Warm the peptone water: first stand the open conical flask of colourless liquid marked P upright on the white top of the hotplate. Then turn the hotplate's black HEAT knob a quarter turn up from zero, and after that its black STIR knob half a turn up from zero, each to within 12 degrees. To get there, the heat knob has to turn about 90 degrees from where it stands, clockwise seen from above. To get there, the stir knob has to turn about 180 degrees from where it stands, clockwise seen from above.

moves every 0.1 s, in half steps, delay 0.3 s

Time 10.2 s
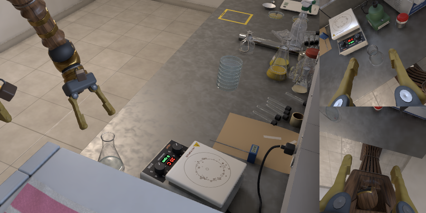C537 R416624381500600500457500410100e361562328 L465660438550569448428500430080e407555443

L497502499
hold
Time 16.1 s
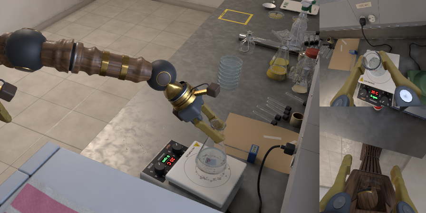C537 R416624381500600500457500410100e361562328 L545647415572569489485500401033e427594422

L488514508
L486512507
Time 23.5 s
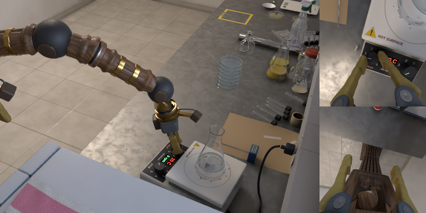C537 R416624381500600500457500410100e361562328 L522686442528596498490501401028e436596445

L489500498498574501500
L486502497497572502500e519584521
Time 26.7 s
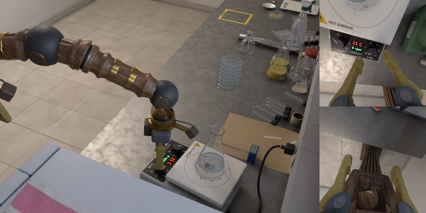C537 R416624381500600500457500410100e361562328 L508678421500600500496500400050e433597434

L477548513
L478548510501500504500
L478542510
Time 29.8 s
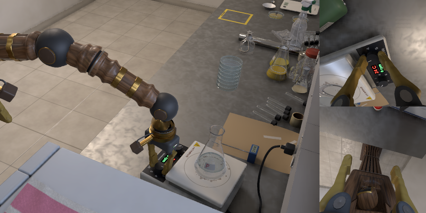C537 R417624381499600500457500410100e361562328 L508688422500600500433500575029e436601442

L469508504499574506500
L468508507501546504500
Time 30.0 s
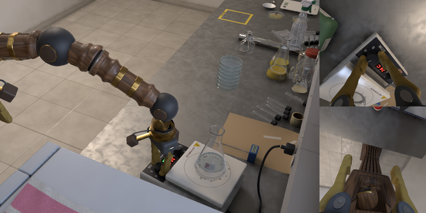C537 R417624381499600500457500410100e361562328 L508688422500600500463500593029e437602443

hold
hold
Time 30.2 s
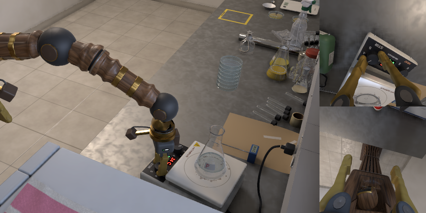C537 R417624381500600500457500410100e361562328 L508688422500600500485500599029e437602443

hold
L468508507
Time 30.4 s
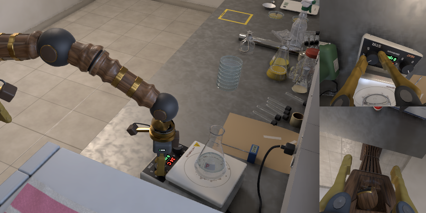C537 R417624381500600500457500410100e361562328 L509688422500600500502500600029e437602443

L468508507501500504517
hold
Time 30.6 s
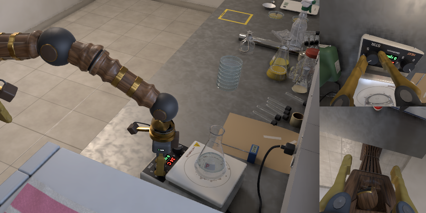C537 R417624381500600500457500410100e361562328 L509688422500600500505500600029e437602443

hold
hold
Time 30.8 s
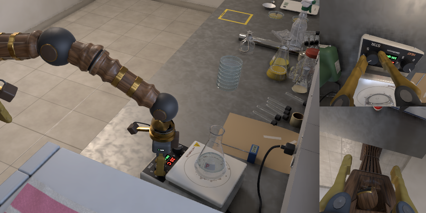C537 R417624381500600500457500410100e361562328 L509688422500600500505500600029e437602443

L473506506
L473488506
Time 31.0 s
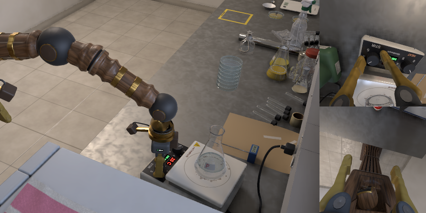C537 R416624381500600500457500410100e361562328 L508687422500600500505500600046e437601443

L473462506
L472432509
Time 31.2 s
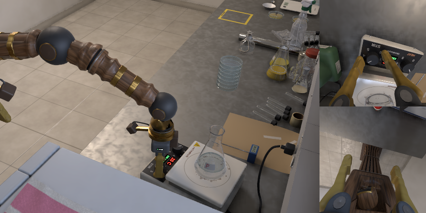C537 R416624381500600500457500410100e361562328 L508687422500600500505500600046e437601443

L470410513501500502520
L460398523500500500500
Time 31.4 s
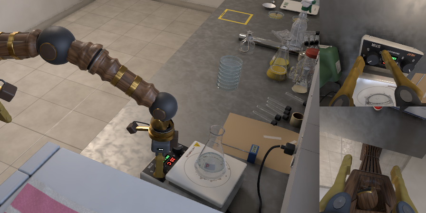C537 R416624381500600500457500410100e361562328 L508685422500600500505500600046e436599443

L440400533500500500540
L428410540
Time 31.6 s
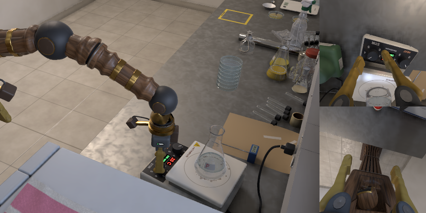C537 R416624381500600500457500410100e361562328 L508681422500600500505500600046e436597444

L427418542502500503517
L442432535501500502500
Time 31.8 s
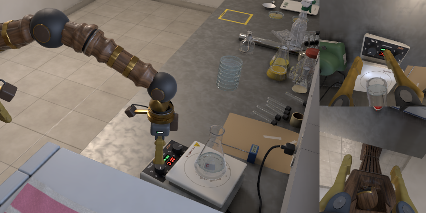C537 R416624381500600500457500410100e361562328 L507671423501600500505500600065e433588446

L458446527e494490516
L472468516
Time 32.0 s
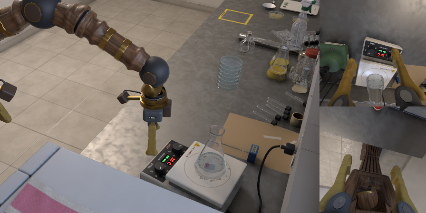C537 R416624381500600500457500410100e361562328 L501663426501600499505501600089e429578449

hold
hold
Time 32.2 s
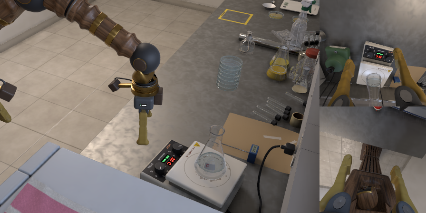C537 R416624381500600500457500410100e361562328 L496656429501600500505500600100e424570453

hold
hold
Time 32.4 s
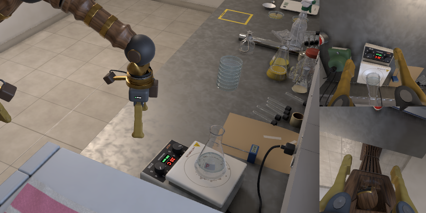C537 R416624381500600500457500410100e361562328 L493653431501600500505500600100e422567456

hold
hold
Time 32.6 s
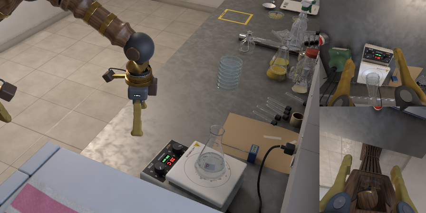C537 R416624381500600500457500410100e361562328 L493652431501600500505500600100e422567456

hold
hold
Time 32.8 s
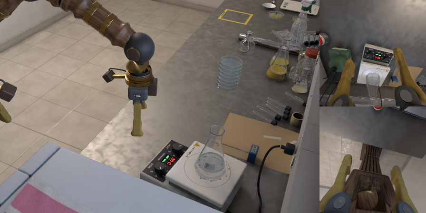C537 R416624381500600500457500410100e361562328 L493653431500600500505500600100e422567456

hold
hold
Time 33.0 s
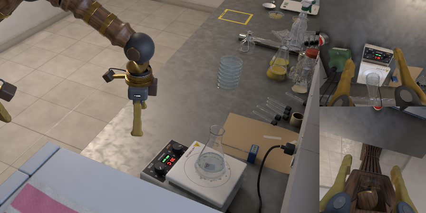C537 R416624381500600500457500410100e361562328 L493653431500600500505500600100e422567456

hold
hold
